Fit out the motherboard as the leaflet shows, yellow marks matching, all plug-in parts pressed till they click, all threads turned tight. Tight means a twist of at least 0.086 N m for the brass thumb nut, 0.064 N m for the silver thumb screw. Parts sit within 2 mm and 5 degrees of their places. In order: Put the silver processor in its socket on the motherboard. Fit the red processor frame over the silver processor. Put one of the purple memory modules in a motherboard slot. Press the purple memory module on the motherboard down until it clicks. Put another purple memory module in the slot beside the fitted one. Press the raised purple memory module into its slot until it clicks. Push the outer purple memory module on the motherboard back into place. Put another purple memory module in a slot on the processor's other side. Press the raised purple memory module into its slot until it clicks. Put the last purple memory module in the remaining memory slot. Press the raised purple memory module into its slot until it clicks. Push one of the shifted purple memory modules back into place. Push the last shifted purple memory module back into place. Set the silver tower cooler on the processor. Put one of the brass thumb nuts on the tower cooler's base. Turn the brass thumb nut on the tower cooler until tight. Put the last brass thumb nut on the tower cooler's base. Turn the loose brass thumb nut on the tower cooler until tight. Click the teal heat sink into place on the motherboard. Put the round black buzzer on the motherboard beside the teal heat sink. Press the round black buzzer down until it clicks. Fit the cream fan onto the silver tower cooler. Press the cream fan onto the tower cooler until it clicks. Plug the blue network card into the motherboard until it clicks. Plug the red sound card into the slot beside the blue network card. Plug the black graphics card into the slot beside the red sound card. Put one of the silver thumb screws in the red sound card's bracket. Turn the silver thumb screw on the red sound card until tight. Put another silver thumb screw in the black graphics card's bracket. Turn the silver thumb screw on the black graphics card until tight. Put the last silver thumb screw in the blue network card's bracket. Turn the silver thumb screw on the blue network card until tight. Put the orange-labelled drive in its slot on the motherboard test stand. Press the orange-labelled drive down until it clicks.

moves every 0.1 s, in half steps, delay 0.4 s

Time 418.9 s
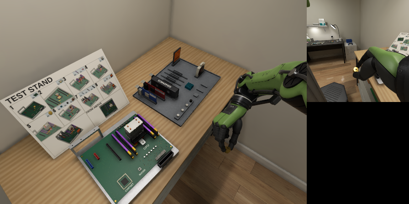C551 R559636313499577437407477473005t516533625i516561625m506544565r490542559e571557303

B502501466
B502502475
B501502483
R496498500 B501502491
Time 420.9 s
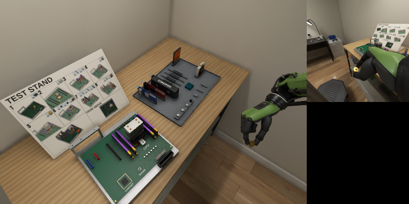C551 R577639321491578438400492504005t516533625i516561625m506544565r490542559e591556304

R413518562509530484500t500512496i502487496
R415516560511532486500m500501499r500501499
R415512558510534490500
R415510558512536495500
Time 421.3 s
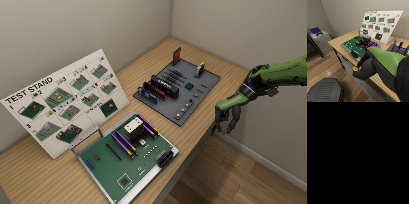C551 R559643335495581441403510521003t517534625i516560625m506545564r490543557e581555309

R417508556512536497500
R423506552512536499500
R425504550514536501500
R430502549514536501500
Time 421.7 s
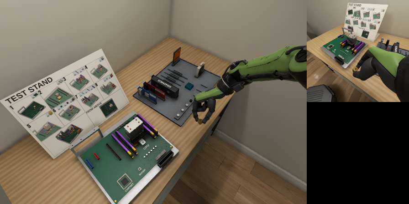C551 R541646348491585448412517544003t517534624i516560625m506545563r490543556e574553313

R434500545512536503500
R438498541512536505500
R442496539512534507500
R446494535512534509500
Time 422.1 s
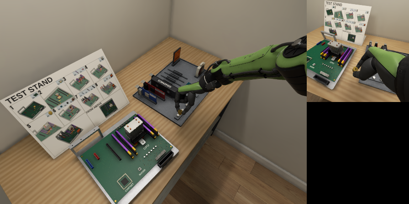C551 R523648360480589459427514567004t516534624i516560625m506545563r490544556e568553314

R452492534512536509500t500510497i502489496
R457492530512536509500t499508498i501491497
R459492524512536509500t500510497i502489496
R463492522512534509500t500509497i502491497
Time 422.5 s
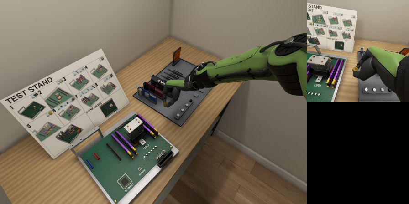C551 R509647369468591474447506584004t516534624i516560625m506545563r490544556e565554315

R467490520512534509500t500506499i501495499r500499500
R469490517510536508500m500499502r500499501
R473490511510536508500r500499502
R478490505508536508500m500499502
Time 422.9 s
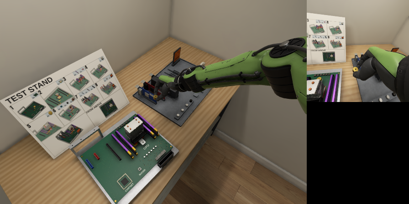C551 R500645376458590491470496595004t516534625i516560625m506545563r490544556e562556315

R480490499508536508500
R482492495508536506500
R485494489506536506500
R487492483504536506500
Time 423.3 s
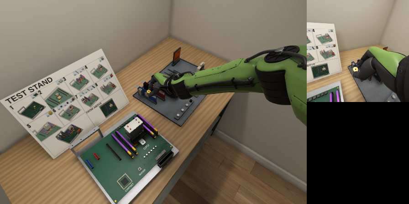C551 R493643381452587509496488599004t515534625i516561626m507545564r490543557e560560313

R491492474504536504500
R492494466502536502500
R494496458500538502500
R494496452500536500500t501507498i501492498
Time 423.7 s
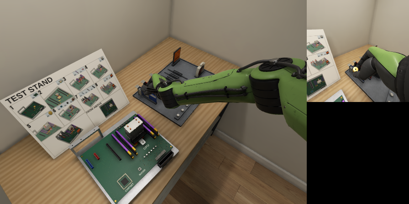C551 R489641380452584526524483596004t515534625i516561626m507544565r490542558e558565311

R495496444498534498500t501506498i501493498
R495496436494534496500t501507497i501492497
R493494428492534496500t501509497i501491497m500501499r500500499
R492492422490532494500t501510497i501490497
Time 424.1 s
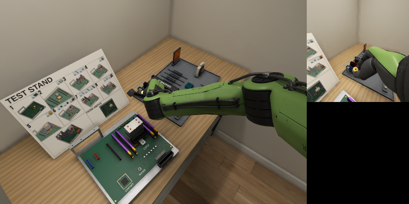C551 R488640374459582540549483586004t515534625i516561626m507544565r490542558e555571308

R492490416488530493500t501512496i502489496m500501498
R492490412486528491500t501513496i502488496r500501499
R494490412485526489500
R494496420483526487500
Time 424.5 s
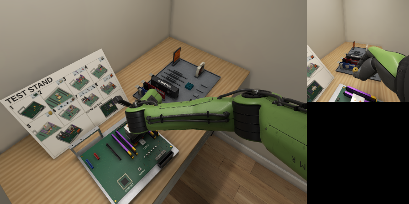C551 R487639361472584545568485571004t516533624i516560625m507544565r490542557e550579303

R496520450481526487500
R497550480481524487500
R498578496482518493500t501510497i502490497
R498588500486510499500t501509497i502491497
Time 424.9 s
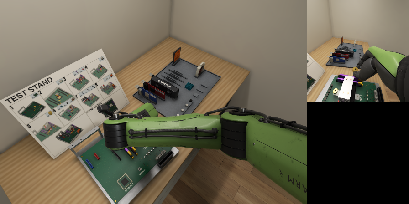C551 R486637342486590542581486557004t516534624i516560625m507545563r490543556e543586296

R500560500492504502500t501510497i502490496
R500520498498500502500t501512497i501488496
R500500498t501513496
Rt501509498i501492498
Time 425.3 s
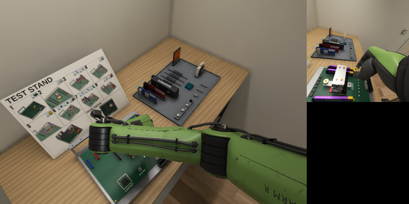C551 R486647335499595530589486544004t516534624i516560625m507545563r490543556e533591289

Rt501505499i501495499
Rm500499502r500499501
R500500502r500499502
R500500502t500505498m500499502
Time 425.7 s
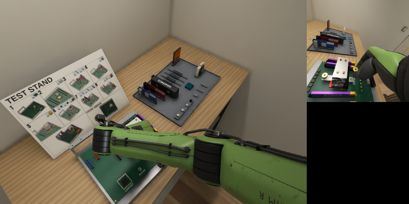C551 R486655335499596527589489543004t516534624i516560625m507545563r490543556e530592287

R500498502
hold
hold
hold
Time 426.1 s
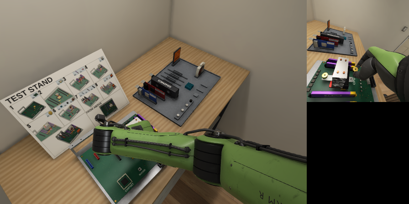C551 R486655335499596527589489543004t516533625i516561626m507544564r490543557e530592287

R500544500496500504500
R502580500492500508500
R502564498494500506500t500506499i501493498m500500501
Rt500507498i501492497
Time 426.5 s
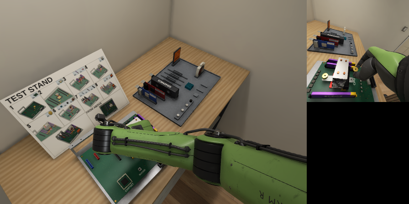C551 R486655335499596527589489543004t516533624i516561626m507544565r490542558e530592287

Rt501509498i501491497m500501499r500500499
R500500498t501506499i501495498
R500502498502502502500m500501500
R502504494508506508500m500500501r500500501
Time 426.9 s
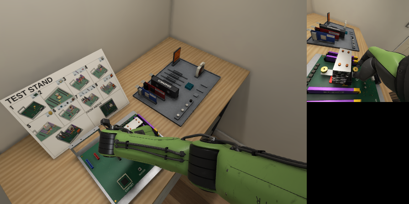C551 R486666335496597523590494544004t516533624i516560626m507544565r490542558e527593284

R506506490513510515500
hold
R502502496504502504500
R498500500
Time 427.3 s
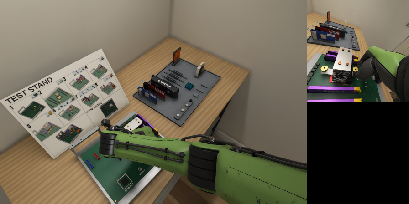C551 R486666335495597523590495543004t516533625i516560625m507545565r490542557e527593284

hold
hold
hold
R500502498
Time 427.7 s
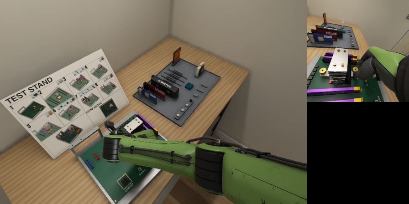C551 R487667334489595529592498539004t516533625i516560625m507545565r490542558e531595283

R500504498e500506500
R500508500e500510500
R500508500e500510500
R500508500e498508500
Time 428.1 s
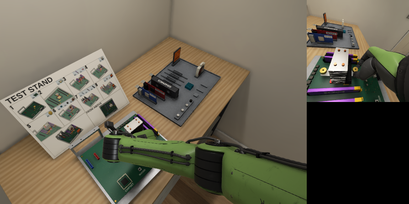C551 R486667334489595529592498539004t516533625i516560625m507545565r490542558e531595283

R500506500e498506500
R500506500e498506500
hold
hold
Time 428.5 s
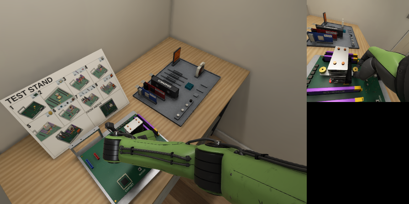C551 R486668334489595530592498539004t516533625i516560625m507545565r490542558e531596283

hold
R498502504498494500500t500504499i500495499
R498504508496490498500t500502500i500498500
Rt500499500i500501500
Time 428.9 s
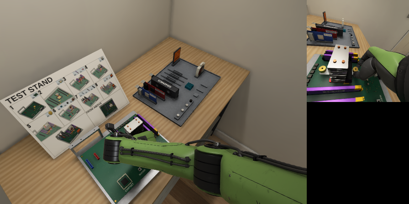C551 R486669334489595530592498539004t516533625i516561625m507545565r490542558e531597283

Rt501498500i501502500
R498502504t501497500i500503500
Rt501496500i500503500
hold
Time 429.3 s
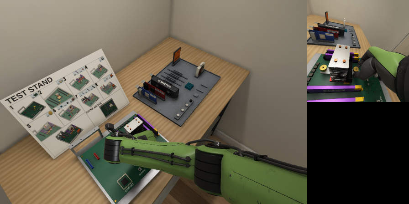C551 R486670335489595528591498542005t515533625i515561625m507545565r490542558e531597284

Rt500507500i500496500m499499509r500498508
Rt500506500
Rt500507499i500495500
Ri500498499m500500502
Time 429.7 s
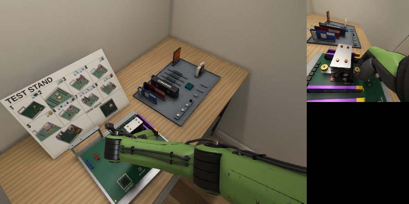C551 R486670335489596527590498543009t515530625i516564625m507545565r490542558e531597284

Rt500508498i500494498m500500499r500500499
Rt501512496i501489496m500500497r500500497
Rt502514496i502488497
Rt502513496i502489497m500500497r500500497
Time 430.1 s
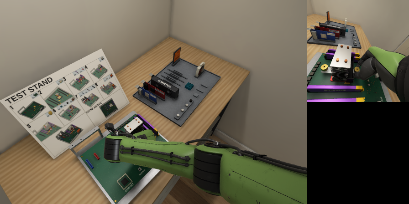C551 R486670335489596527590498543005t515533625i516563626m506544574r490540566e531597284

Rm500500497r500500497
Rm500500497
Rm500500497r500500497
hold
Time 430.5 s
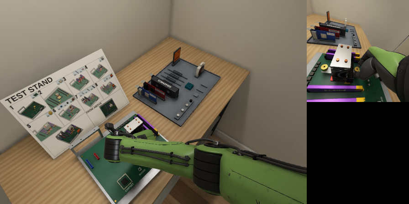C551 R486670335489596527590498543004t515534625i516562625m506544572r490540563e530597284

Rm500500497r500501497
hold
Rm500500497r500501498
hold
Rm500501498r500501499
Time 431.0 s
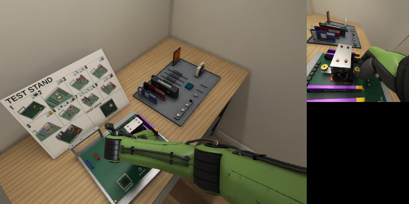C551 R486670335489596527590498543004t515534625i516562625m506544568r490541560e531597284

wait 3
Rt501509497i501491497m500500501r500500501
Rt500498500i500502500m500500502r500499502
Rt499495500i501505500m500500503
Rt495497500i504504500r500499502
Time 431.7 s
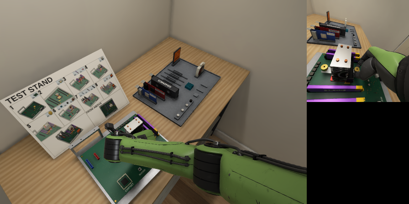C551 R486670335489596527590498543004t515534625i516562625m506545563r490543556e531597284

Rt491501500i509500500m500500502r500500502
Rt488505500i511495500m500500502r500500502
Rt490507500i509494500r500500502
Rt498508500i503493500m500500502
Rt506510499i497490498r500500501
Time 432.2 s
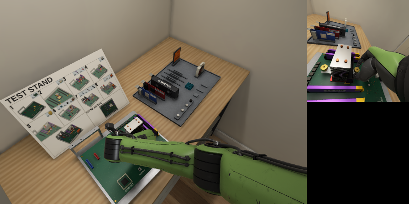C551 R486670335489596527590498543010t513530625i517565625m506545566r490541558e531597284

Rt511512498i494487496r500500501
Rt512507499i495491497
Rm500500501
Rt511507499i496492497
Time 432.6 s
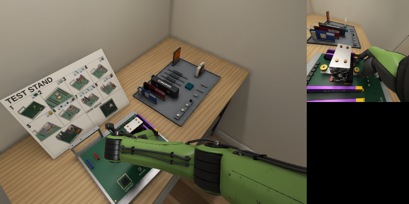C551 R486670335489596527590498543000t502537625i529559626m506545569r490541561e531597284

Rt511508498i495492496
Rt511509497i494491496
Rt512509497r500500501
Rt512511496i496490496
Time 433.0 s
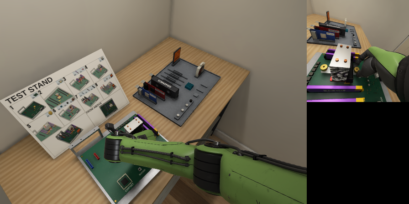C551 R486670335489596527590498543000t505538625i526557626m506545570r490541562e531597284

Rt511512496
Rt510513496i498489496
Rt506500500i498502500
Rt505497500i499505500
